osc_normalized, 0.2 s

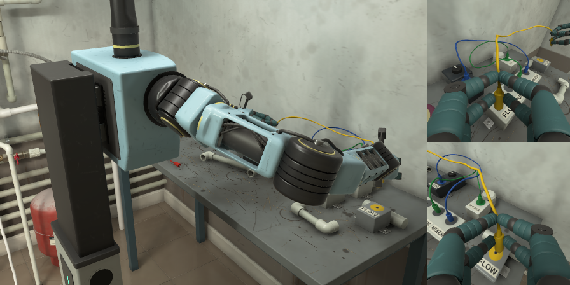R 597 -347 1023, 77 43 -47, 52 -85 10, 0, tips 19 -8 128, 19 5 128, -19 12 130, -19 -11 130. L 573 57 1024, 60 -75 -28, -75 -65 11, 0, tips 18 6 128, 19 -7 129, -19 -11 130, -19 12 130. Base. Camera -327 -917 1511, 52 77 -38, 82 -57 -2

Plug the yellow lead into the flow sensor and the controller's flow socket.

[0.011, -0.005, -0.041, 0.073, -0.132, -0.174, 1.00, 0.000, 0.000, 0.000, 0.000, 0.000, 0.000, 0.000, 0.000, 0.000, 0.000, 0.000, 0.000, 0.053, -0.068, -0.045, -0.056, -0.088, 0.113, 1.00, 0.000, 0.000, 0.000, 0.000, 0.000, 0.000, 0.000, 0.000, 0.000, 0.000, 0.000, 0.000, 0.000, 0.000, 0.000]
